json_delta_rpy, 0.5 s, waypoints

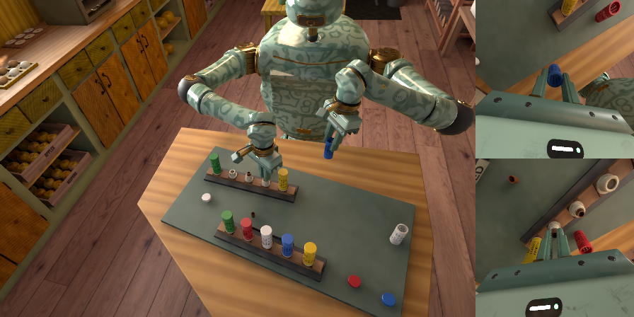R 532 -74 81, -1 0 -100, -56 -83 0, 10. L 446 108 177, 11 -14 -98, -79 -61 0, 27. Base. Camera 1092 89 808, -62 -27 -74, -29 95 -11

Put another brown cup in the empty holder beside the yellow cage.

{"right": {"position": {"x": -1.2, "y": 0.6, "z": -17.9}, "grip": 0.07}, "left": {"position": {"x": 0.2, "y": 0.3, "z": 0.8}, "grip": 0.23}, "base": {"forward": 0.0, "left": -0.1, "turn_left": 0.0}}
